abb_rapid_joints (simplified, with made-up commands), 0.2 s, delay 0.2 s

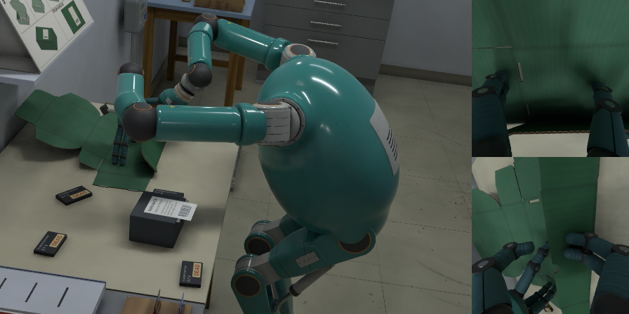R joints 126 45 -85 126 58 -90 -71, 493 -4 49, 59 4 -80, -80 -3 -59, 42, tips 0 -31 129, 12 29 130, -12 26 128. L joints 113 58 -71 102 -90 90 -16, 524 113 16, 1 0 -100, 7 -100 0, 126, tips 0 77 145, 12 -75 146, -12 -75 146. Torso joints 293. Base. Camera -104 1819 972, 15 -87 -46, -97 -23 11
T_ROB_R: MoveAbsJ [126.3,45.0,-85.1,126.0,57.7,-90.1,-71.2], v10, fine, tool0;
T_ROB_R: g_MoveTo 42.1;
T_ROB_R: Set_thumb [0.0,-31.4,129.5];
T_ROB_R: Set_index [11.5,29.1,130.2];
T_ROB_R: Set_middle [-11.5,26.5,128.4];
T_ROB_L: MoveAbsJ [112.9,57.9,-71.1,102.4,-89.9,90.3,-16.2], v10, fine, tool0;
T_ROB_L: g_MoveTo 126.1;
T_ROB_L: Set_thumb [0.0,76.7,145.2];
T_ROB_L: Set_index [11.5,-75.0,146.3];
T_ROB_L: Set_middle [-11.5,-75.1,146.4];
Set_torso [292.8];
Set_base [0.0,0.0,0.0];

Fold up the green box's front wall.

T_ROB_R: MoveAbsJ [127.3,45.2,-83.9,126.9,60.5,-91.2,-71.1], v80, fine, tool0;
T_ROB_R: g_MoveTo 43.1;
T_ROB_R: Set_thumb [0.0,-31.3,130.1];
T_ROB_R: Set_index [11.5,31.2,130.5];
T_ROB_R: Set_middle [-11.5,27.5,131.2];
T_ROB_L: MoveAbsJ [111.9,57.9,-71.4,102.3,-90.0,89.5,-17.1], v30, fine, tool0;
T_ROB_L: g_MoveTo 119.6;
T_ROB_L: Set_thumb [0.0,72.4,146.9];
T_ROB_L: Set_index [11.5,-72.5,147.3];
T_ROB_L: Set_middle [-11.5,-68.2,149.4];
Set_base [-0.1,0.1,0.0];
